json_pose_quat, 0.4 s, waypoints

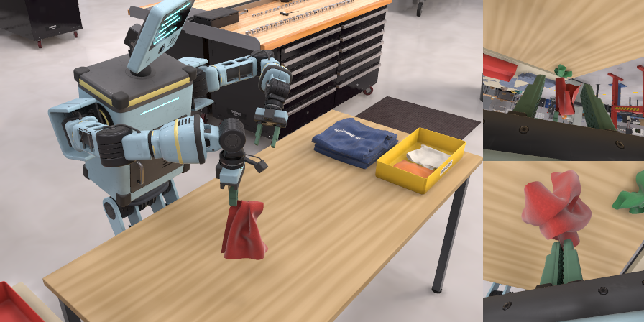R 566 -137 334, -1 0 -100, 50 -87 0, 3. L 384 232 300, 27 -69 -67, 93 36 0, 50. Base. Camera 1349 -973 1138, -57 64 -51, 75 66 -2
{"right": {"position": [0.566, -0.137, 0.334], "rotation": [0.001, -0.966, -0.257, 0.005], "gripper": 0.003}, "left": {"position": [0.384, 0.232, 0.300], "rotation": [0.335, 0.516, 0.754, -0.228], "gripper": 0.050}, "base": [0.000, 0.000, 0.000]}

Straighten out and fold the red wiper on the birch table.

{"right": {"position": [0.543, -0.117, 0.392], "rotation": [-0.002, -0.992, -0.122, 0.007], "gripper": 0.005}, "left": {"position": [0.384, 0.232, 0.299]}}
